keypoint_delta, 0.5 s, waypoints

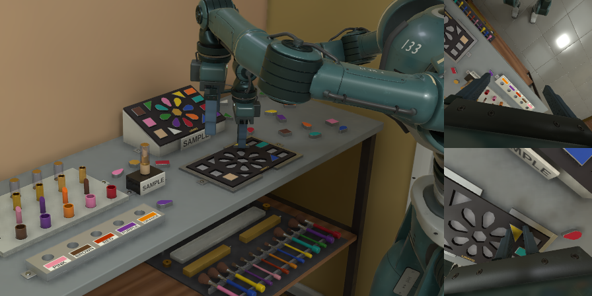R 81 808 1801, 0 100 0, -7 0 100, 21. L 1 547 1334, 0 100 0, -6 0 -100, 110. Base. Camera 1672, 1 42 91, 100 -3 0

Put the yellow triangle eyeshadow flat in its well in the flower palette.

R500502500501501484499501515 L500500500 B500500500
